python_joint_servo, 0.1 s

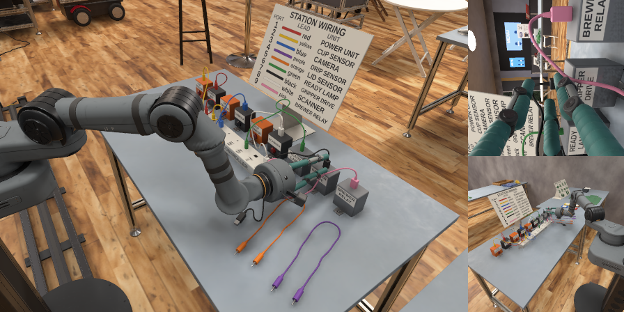R joints 24 21 75 86 -24 -83 -95, 778 -347 113, 99 -1 -11, -9 -68 -72, 33. Torso joints 755. Base. Camera 180 -791 694, 45 65 -62, 82 -57 0
arm.servo_j([0.421, 0.363, 1.300, 1.504, -0.414, -1.448, -1.662])
arm.gripper.move(0.033)
torso.move(0.755)
base.move(0.000, 0.000, 0.000)

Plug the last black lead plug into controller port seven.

arm.servo_j([0.416, 0.416, 1.136, 1.723, -0.420, -1.475, -1.590])
arm.gripper.move(0.045)
